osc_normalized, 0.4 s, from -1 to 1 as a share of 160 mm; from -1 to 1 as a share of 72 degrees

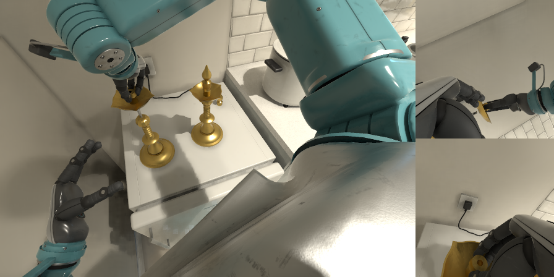R 493 -145 287, 24 15 -96, 60 -80 2, 16, tips 15 28 124, 24 60 126, 6 59 125. L 347 -6 278, 0 -94 35, -100 0 0, 96, tips 15 12 123, 21 -106 124, 4 -106 125. Base. Head -43 53. Camera 104 -50 562, 44 -40 -80, -68 -74 0

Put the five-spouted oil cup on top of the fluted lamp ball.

[-0.002, -0.004, -0.047, -0.001, 0.005, -0.002, 0.98, 0.000, 0.000, 0.000, 0.000, 0.000, 0.000, 0.000, 0.000, 0.000, 0.000, 0.000, 0.000, 0.000, 0.000, 0.000, -1.00, 0.000, 0.000, 0.000, 0.000, 0.000, 0.000, 0.000, 0.000, 0.000, 0.000, 0.000, 0.000, 0.000, 0.000]
